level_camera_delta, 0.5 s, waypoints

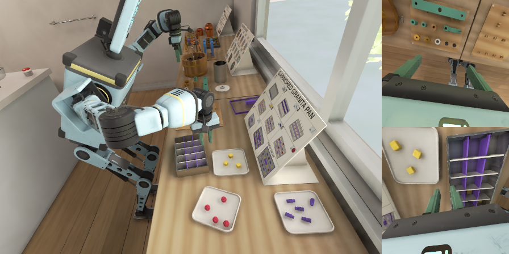R -10 581 654, 0 100 1, -97 0 -24, 25. L -121 402 1239, 1 100 0, -4 0 -100, 110. Base. Camera 659, -8 60 79, 99 13 0

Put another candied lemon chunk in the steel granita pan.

R598515464500481500500 L500500500 B500500500
